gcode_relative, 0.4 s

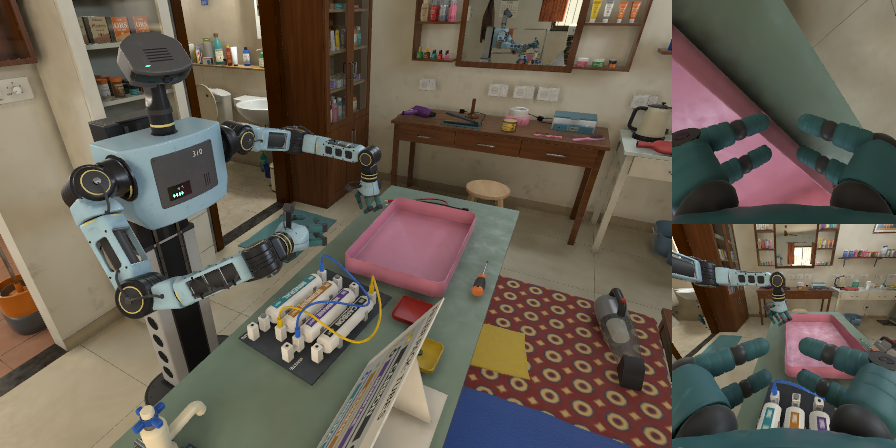R 470 88 271, -10 99 -10, 99 10 0, 25, tips 19 -20 109, 19 21 109, -19 20 109, -19 -20 109. L 398 542 80, 0 0 -100, -79 61 0, 24, tips 19 20 109, 19 -20 109, -19 -20 109, -19 20 109. Base. Camera 1000 -629 764, -47 74 -49, 85 53 -1

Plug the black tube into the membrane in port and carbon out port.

T1 G91 G1 X0.0 Y0.0 Z0.0 A0.0 B0.0 C0.0 S24.3
T2 G91 G1 X-0.3 Y-0.1 Z0.2 A0.0 B0.0 C0.0 S24.2
M100 (base) -37.1 101.2 -6.4
